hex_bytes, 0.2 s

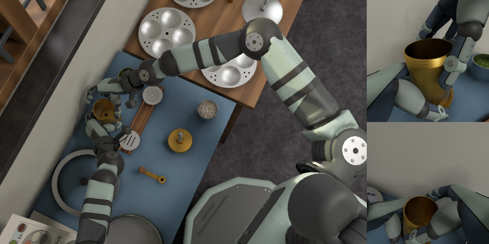R -209 1186 323, -28 80 -54, -88 1 47, 77, tips 12 -5 104, 20 84 105, 5 84 105, -9 34 55. L -207 1256 316, 29 74 60, 90 0 -43, 64, tips 13 0 105, 19 -77 106, 6 -77 105, -9 -36 46. Base. Camera 1272, 1 97 23, 100 -1 0

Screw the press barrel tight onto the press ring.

8068117F7A6080F4E01C67FF8348008017DE8048007D6804800800800800800800800800800649800800800800800800800800800800800800800800800
